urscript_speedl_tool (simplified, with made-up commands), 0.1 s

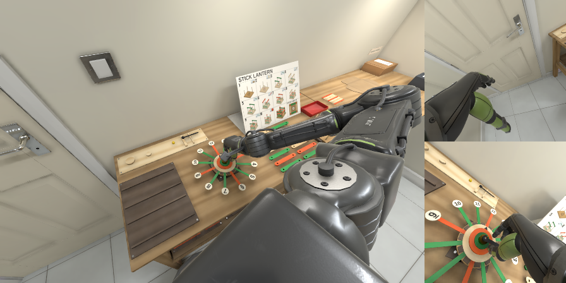R 73 545 407, -3 100 5, -43 -6 90, 8, tips 15 30 124, 15 64 126, 6 43 73, -10 41 64, -21 38 58. L -571 263 -174, 0 100 0, 66 0 -75, 96, tips 15 12 123, 21 -106 124, 4 -106 125, -13 -107 122, -28 -104 102. Base. Head -41 48. Camera 607, 0 74 67, 100 0 0

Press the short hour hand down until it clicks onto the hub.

right: speedl(in_tool([0.004, 0.004, -0.054, 0.00, -0.02, 0.27]), a=5)
right: rq_move(232)
right: set_thumb([0.000, 0.000, 0.000])
right: set_index([0.000, 0.000, 0.000])
right: set_middle([0.000, 0.000, 0.000])
right: set_ring([0.000, 0.000, 0.000])
right: set_little([0.000, 0.000, 0.000])
left: speedl(in_tool([0.000, 0.000, 0.000, 0.00, 0.00, 0.00]), a=5)
left: rq_move(0)
left: set_thumb([0.000, 0.000, 0.000])
left: set_index([0.000, 0.000, 0.000])
left: set_middle([0.000, 0.000, 0.000])
left: set_ring([0.000, 0.000, 0.000])
left: set_little([0.000, 0.000, 0.000])
set_base([0.000, 0.000, 0.00])
set_head([0.00, 0.00])
